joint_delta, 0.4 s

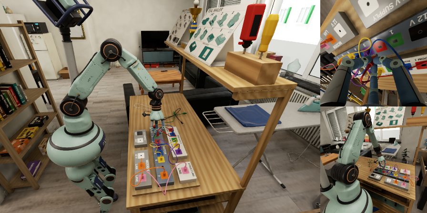R joints -2 31 111 -31 39 -2, 459 -64 944, -1 -33 -95, 87 47 -17, 5, tips 0 -12 145, 6 4 144, -10 7 145. Torso joints 316. Base. Camera 350 -820 1580, 14 85 -50, 99 -16 0

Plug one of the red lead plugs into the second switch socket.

R499517502487484518495t499512494i501500500m511486491 B500500500
